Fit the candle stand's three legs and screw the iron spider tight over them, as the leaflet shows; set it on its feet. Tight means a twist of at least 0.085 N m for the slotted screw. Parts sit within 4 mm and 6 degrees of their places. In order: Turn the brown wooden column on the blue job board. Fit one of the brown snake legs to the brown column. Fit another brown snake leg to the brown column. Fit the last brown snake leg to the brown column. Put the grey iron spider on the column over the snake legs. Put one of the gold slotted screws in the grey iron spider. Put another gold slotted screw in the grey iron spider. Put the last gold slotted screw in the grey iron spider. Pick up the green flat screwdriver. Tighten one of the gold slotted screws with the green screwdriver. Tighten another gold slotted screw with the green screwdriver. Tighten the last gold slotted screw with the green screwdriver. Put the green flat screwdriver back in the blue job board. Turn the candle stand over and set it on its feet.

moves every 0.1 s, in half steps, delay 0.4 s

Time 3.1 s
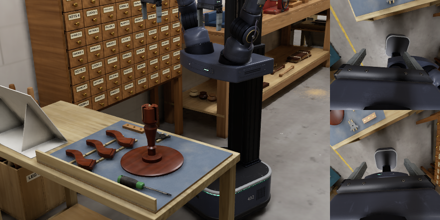C521 R480592770500600500442500582110e505531845 L543593724500600500442500581110e612530761

hold
hold
hold
B502502502
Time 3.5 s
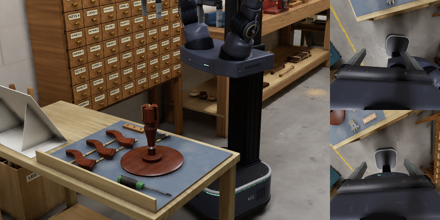C521 R480589770500600500442500581110e505525845 L543590724500600500442500581110e612524761

R500498502 B509507506
B518514511
B526522517
B533528522
B540534527
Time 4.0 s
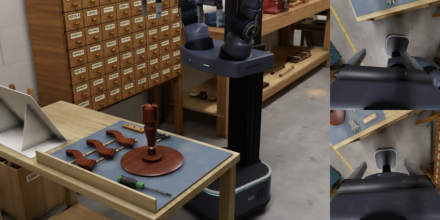C521 R480588770500600500442500581110e505525844 L544590724500600500442500581110e612524761

B546538531
B550542534
B551543534
L502498502 B552544535
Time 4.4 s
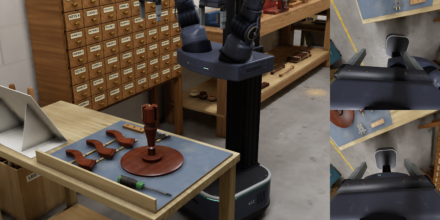C521 R480588750500600500437500578110e501525828 L546590707500600500437500578110e612524750

B552545535
B549542533
B544538530
B541534528
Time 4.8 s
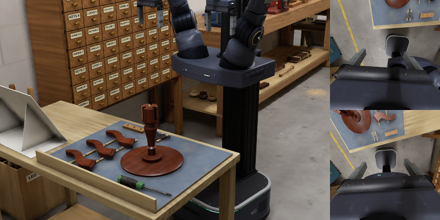C521 R482589714500600500430500572110e495525796 L551590678500600500430500571110e613524729

B533527522
B527522518
B518515512
B509507506
